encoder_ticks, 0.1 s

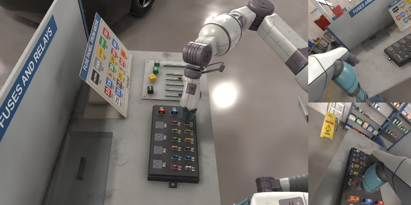R joints 144 68 -99 121 116 -57 -27, 614 -187 89, 1 3 -100, 26 96 3, 3, tips 21 41 153, 24 75 155, 9 54 93. L joints 151 70 -67 136 -85 101 -114, 501 247 288, 0 0 -100, -100 0 0, 119, tips 22 14 152, 30 -130 154, 6 -130 154. Torso joints 280. Camera 740 411 905, 1 -63 -77, -100 -4 1
3685,2817,920,3419,3364,1398,1744,3,21,41,153,24,75,155,9,54,93,3770,2843,1281,3596,1086,3196,750,119,22,14,152,30,-130,154,6,-130,154,280

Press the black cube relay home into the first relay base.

3686,2819,929,3394,3378,1380,1725,15,21,31,153,23,85,155,9,54,93,3770,2842,1281,3596,1086,3196,750,119,22,14,152,30,-130,154,6,-130,154,280
